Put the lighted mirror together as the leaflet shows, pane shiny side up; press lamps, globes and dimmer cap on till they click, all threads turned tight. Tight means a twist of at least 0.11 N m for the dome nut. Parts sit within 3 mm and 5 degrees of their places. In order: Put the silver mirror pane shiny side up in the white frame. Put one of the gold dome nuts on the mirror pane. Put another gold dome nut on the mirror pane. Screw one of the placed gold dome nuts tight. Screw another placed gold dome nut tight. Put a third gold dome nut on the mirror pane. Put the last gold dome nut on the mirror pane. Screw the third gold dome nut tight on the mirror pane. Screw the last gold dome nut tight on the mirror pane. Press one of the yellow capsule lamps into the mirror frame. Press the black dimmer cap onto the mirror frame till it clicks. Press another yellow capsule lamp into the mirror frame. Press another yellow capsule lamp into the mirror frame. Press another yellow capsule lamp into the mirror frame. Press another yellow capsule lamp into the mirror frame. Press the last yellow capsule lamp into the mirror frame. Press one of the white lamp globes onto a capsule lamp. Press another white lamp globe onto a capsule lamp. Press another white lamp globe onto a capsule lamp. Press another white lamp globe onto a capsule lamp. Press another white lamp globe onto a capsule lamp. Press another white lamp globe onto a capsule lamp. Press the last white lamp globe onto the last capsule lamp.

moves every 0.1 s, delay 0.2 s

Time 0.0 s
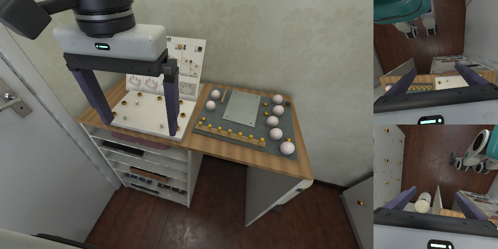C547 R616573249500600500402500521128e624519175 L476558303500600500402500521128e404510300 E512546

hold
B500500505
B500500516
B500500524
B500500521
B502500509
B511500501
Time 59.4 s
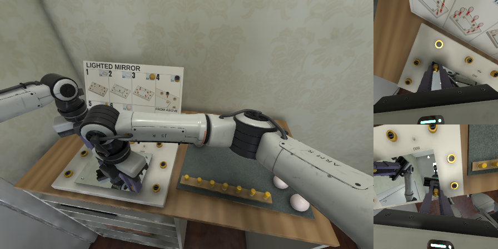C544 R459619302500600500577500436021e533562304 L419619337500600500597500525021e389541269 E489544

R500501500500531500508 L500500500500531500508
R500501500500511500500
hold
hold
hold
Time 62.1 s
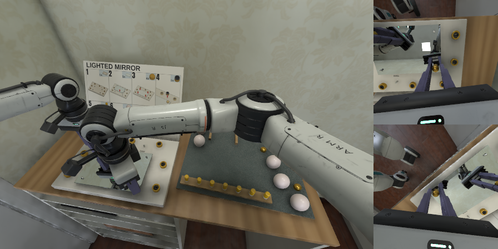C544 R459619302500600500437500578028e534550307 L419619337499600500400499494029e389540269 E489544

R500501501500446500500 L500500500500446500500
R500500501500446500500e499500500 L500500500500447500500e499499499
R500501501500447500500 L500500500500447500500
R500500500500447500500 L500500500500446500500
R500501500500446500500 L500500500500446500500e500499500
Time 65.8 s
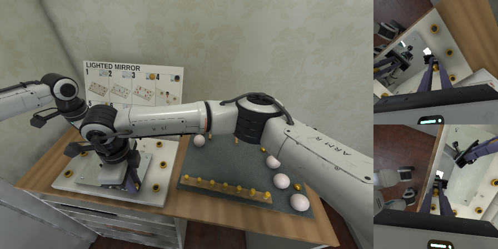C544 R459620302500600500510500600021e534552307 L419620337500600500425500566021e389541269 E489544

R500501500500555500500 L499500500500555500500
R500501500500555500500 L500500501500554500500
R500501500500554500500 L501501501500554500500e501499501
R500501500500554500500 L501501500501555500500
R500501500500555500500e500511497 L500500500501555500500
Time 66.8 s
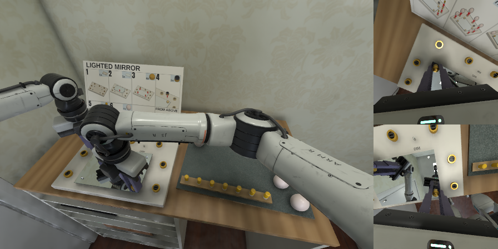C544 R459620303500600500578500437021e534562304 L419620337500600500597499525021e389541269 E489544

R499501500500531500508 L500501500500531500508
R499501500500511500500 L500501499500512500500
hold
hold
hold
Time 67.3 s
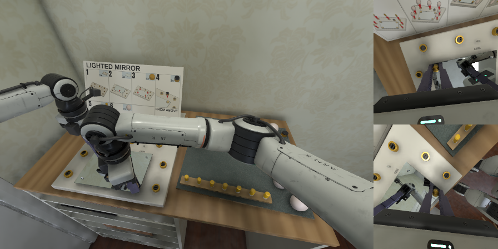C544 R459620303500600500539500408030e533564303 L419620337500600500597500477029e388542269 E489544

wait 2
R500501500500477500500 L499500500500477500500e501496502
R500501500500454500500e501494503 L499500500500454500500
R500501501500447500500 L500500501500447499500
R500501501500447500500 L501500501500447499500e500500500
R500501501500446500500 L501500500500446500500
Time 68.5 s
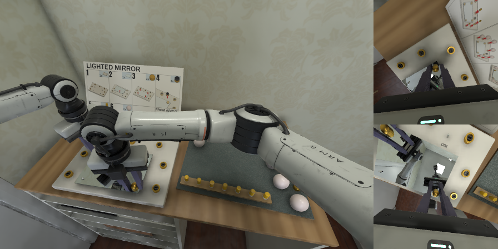C544 R459619303500600500596500529029e534556306 L418620337500600501533499594029e388541268 E489544

R500501501500447500500 L500500500500446500500
R500501501499446500500 L500500501500446500500
R500501500500446500500 L500501500500447500500e501499501
R500501500500447500500e501497501 L500501500500447500500
R499501500500447500500 L500500500500447500500
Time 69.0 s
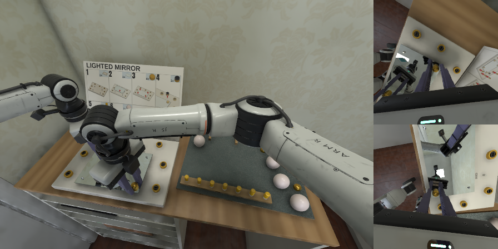C544 R459620303500600500524500597029e534552307 L419620337500600501436499577029e388541269 E489544

R500501501500446500500 L500500501500446500500e501500501
R501501501500446500500 L500501501500446500500
R502501501500447500500 L500500500500447499500
R500501500500447500500 L500500500500447499500e500498500
R500501500500450499500 L499501500500450500500
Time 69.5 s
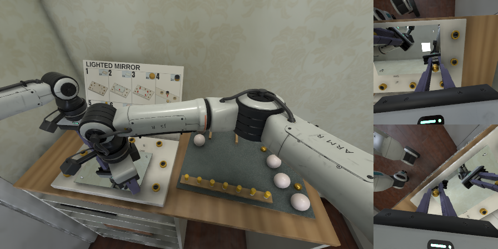C544 R459619303500600500437500578029e534550307 L419619337499600500400499496029e389540269 E489544

R499501500500469500500 L500500500500469500500
hold
R500501499 L500500500500499500500
R500501499500500500483 L500500500500500500483
hold
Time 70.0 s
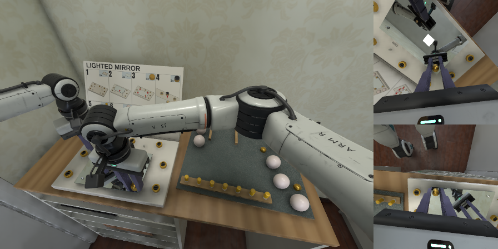C544 R459620303500600500402500521029e534548307 L419620337500600500425499433029e389541269 E489544

hold
hold
hold
hold
hold
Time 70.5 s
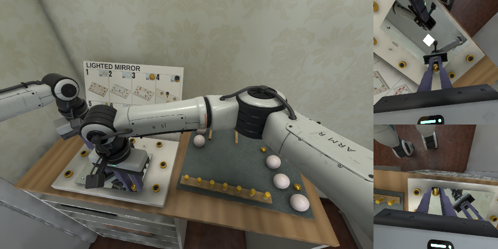C544 R459620303500600500402500521029e534548307 L419620337500600500425500433021e389541269 E489544

hold
hold
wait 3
R500501500500523500500 L500500500500523500500
R500501500500546500500 L500500500500546500500
R500501500500555500500e500509499 L500500500500553500500e501498500
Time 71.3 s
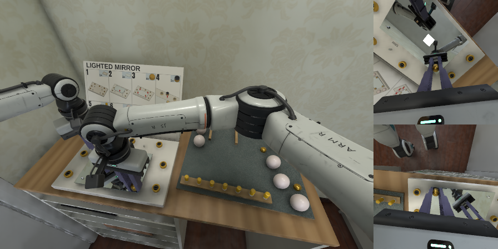C544 R459620303500600500403500525021e534548307 L419620337500600500422500437021e389541269 E489544

R500501500500555500500 L499501500500554501500
R500501500500555500500 L499501500500554501500
R500501501500555500500 L499501500500554500500
R500501501500555500500 L499500500500554500500e499498499
R500501500500554500500 L499500500500554501500
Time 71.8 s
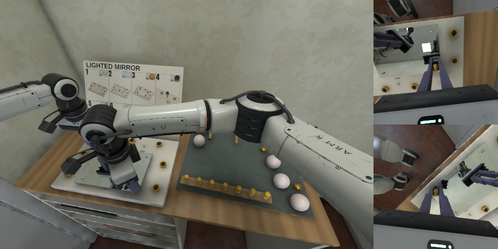C544 R459619303500600500469500595021e534552307 L419619337500600500405500531022e388541269 E489544

R500501500500554500500 L500500501500555501500
R500501500500554500500 L500500501500555500500e500499500
R500501500500555500500 L500500501501554500500
R500501501500555500500 L500500501501554500500
R500501501500554500500 L500501500500554500500e500499500
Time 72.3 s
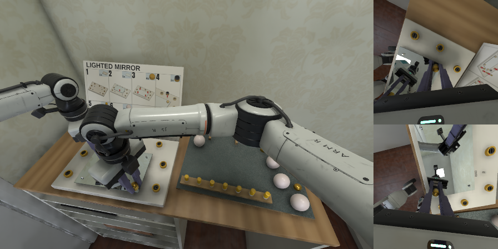C544 R459619302500600500557500582021e534554306 L419619337500600500469500595021e389540269 E489544

R500501500500554500500 L501501500500554500500
R500501500500555500500e499512496 L501501500500555500500
R500501500500554500500 L500501500500554500500
R500502500500554500500 L500501500500554500500
R500502500500554500500 L500501500500554499500e500500500
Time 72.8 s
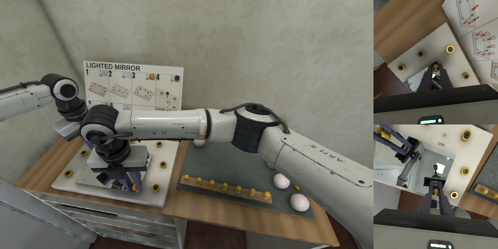C544 R459620303500600500600500493021e534558305 L419620337500600500565500576021e389541269 E489544

R500502499500554500500 L500501500500554499500
R499502500500550500510 L500501500500550500510
R499502500500532500508 L500501500500532500508
L500501500500512500500
R500502500500502500500
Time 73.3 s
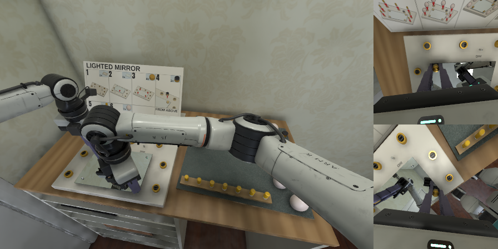C544 R459620303500600500548500412021e533564303 L419620337500600500599500487021e389542269 E489544

hold
hold
R500495500 L500489500e498491498
R500486500500500500503 L500476500500500499503
R500475501 L505468499500499500500
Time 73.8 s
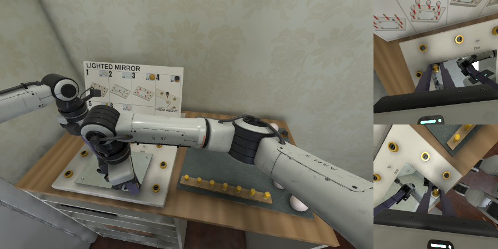C544 R459619303500600500539500408029e533564303 L419618337500600500597500477029e389540269 E489544

R501470503 L510469498500497500500
R505475506500498500500e503482507 L511480498500491500500
R508482510500495500500e508479509 L509492498499485500500
R510489513500491500500 L508498498499482500500
R511494514500488500500 L509498498500481500500
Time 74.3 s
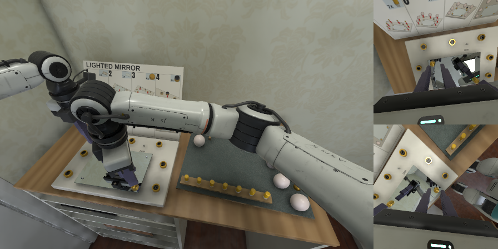C544 R461606305500600500542500409032e534555306 L423605336500600500600500490032e389535269 E489544

R513498515500487500500e513492506 L511499497500482500500
R514499518500487500500e516487507 L512500497500482500500
R516500520500487500500e516490506 L512501497500482500500
R516500521500487500500e516493505 L513501497500482500500
R517501520500487500500e515497504 L513501497500482500500
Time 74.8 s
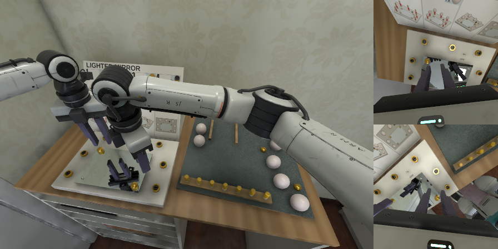C544 R468605315500600500563501422032e542550309 L429605334500600500597500525032e390535270 E489544

R516500520500487500500 L513501497500482500500
R514500518500487500500 L513501496500482499500e504497504
R513500516500487500500 L513501496500482499500
R511501513500488500500 L513501497500482500500
R509502511500490500500 L513501497500482500500
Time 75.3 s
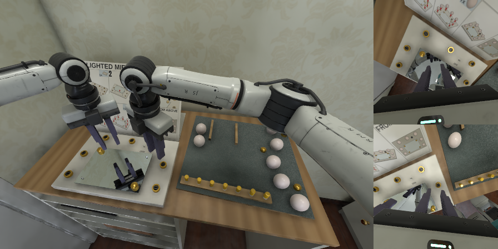C544 R477605325500600500580500440032e550548311 L436606332501600500582499557032e392534271 E489544

R508505510 L510501498500485500500
R507507509500498500500 L507501498500490500500
R504505505 L504500499500495500500
R501501502
L500500500
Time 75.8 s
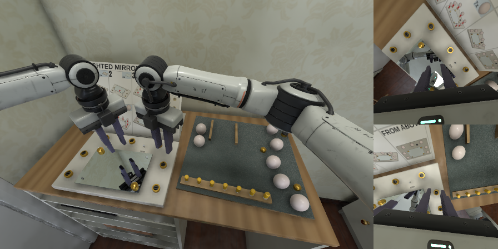C544 R481607330500600500586500449032e553549311 L441606331500600501567499575032e393534273 E489544

hold
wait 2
B500500498
B500500491
B500500480
R501500500 L501500500 B500500469
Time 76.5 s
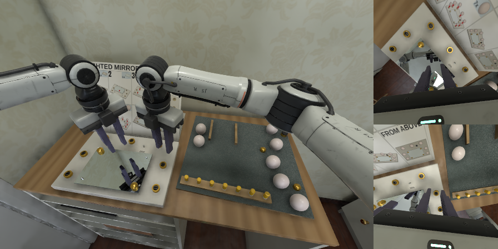C544 R481607330500600500586500449032e553549311 L441606331501600501566499575032e393534273 E489544

B500500459
R501500500500501500500 L501500500 B500500450
R501500500 B500500443
L501500501 B500500436
B500500431
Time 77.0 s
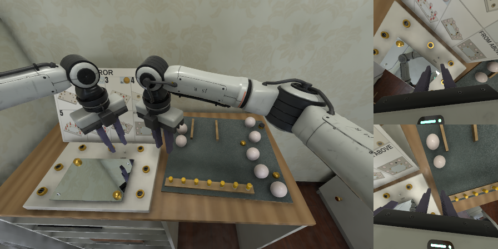C544 R481607330500600500585500448032e554549311 L441606331500600501566499575032e393534273 E489544

R501500500 L501500500 B500500427
B500500424
B500500422
B500500423
B500500425
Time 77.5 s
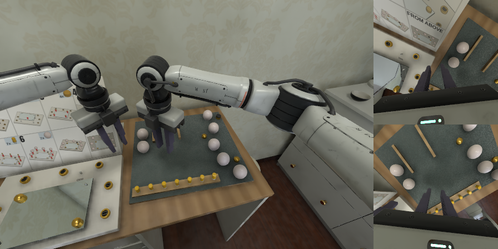C544 R481607330499600500585500448032e554549311 L441606331500600500566499575032e394534273 E489544

B500500428
B500500433
B500500439
B500500447
R499500500 B500500455
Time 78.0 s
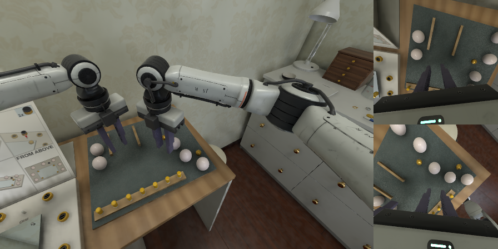C544 R481607330499600500585500448032e554549311 L441606331500600500566500575032e394534273 E489544

B500500464
L499500499 B500500473
B500500484
R499500500 L498500500
hold
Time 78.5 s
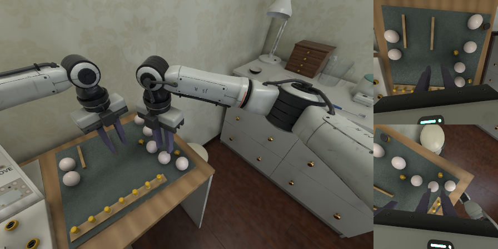C544 R481607330499600500585500448032e553549311 L441606331500600501566499575032e393534273 E489544

hold
R500500500
hold
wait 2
R501500501 L501500503500496500500
R502500502500499500500 L503500506500492500500
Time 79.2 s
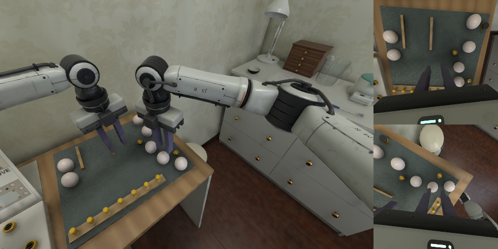C544 R481607330500600500585500448032e553549311 L441606331500600501566499575032e393534273 E489544

R503500503500498500500 L504501508500488500500
R504501504500497500500 L505501511500485500500
R505501506500497500500 L505501512500484500500
R506501507500496500500 L506501512500483500500
R506500507500495500500 L506501512500483500500
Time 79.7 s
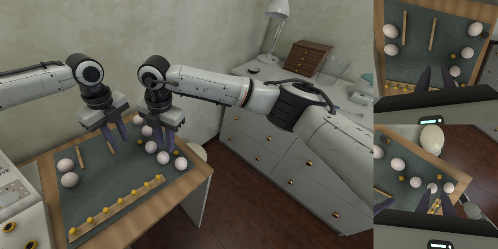C544 R482607332500600500587500451032e555549311 L443607336500600501550499587032e398535276 E489544

R507501507500495500500 L506500512501483500500
R507502507500495500500 L505500512501483500500
R506503506500495500500 L505501512500483500500
R505503506500495500500 L505501512500483500500e513499507
R505503505500495500500 L506501511500484500500e513498507
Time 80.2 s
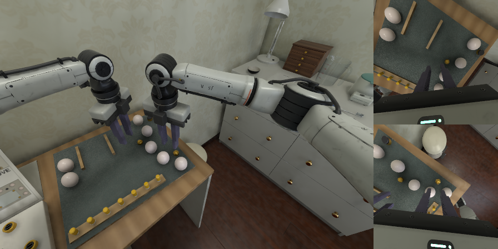C544 R486608335500600500591500459032e557549312 L446607342500600501518499598032e404536280 E489544

R505504505500496500500 L505501511501484500500e512497506
R504506505 L504502509501483500500e510501506
R504508504500499500500 L503502508500483500500e509503504
R503509504 L503502507500484500500
R503510502 L504506508500486501500
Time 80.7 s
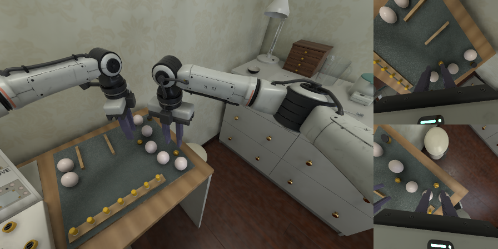C544 R488610338500600499594500465032e558549311 L448608348500600501489499599032e410536283 E489544

R502508502 L504508510500488500500
R501506501 L504514508500493500500
R500504500 L503518506
L502513504
hold
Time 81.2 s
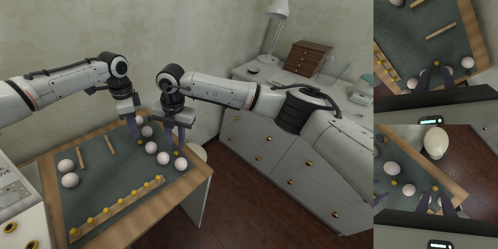C544 R489615339500600500594500466032e559552311 L451614352500600500465500594032e417540286 E489544

R500500500
hold
L499500500
hold
hold
